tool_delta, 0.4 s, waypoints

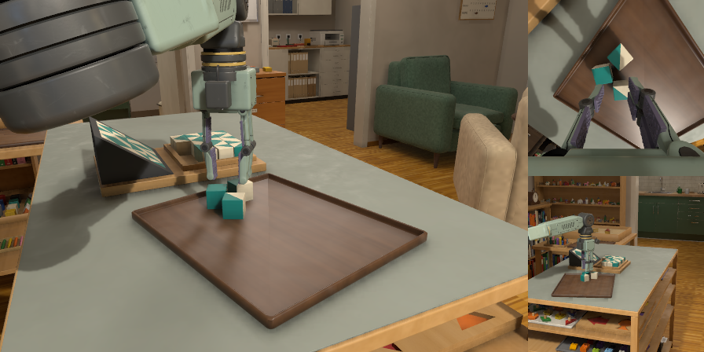R -59 196 607, -1 100 0, 99 1 -16, 40. Base. Camera 272, -1 33 94, 100 2 0

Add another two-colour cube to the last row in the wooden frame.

R482512508499500489500 B500500500
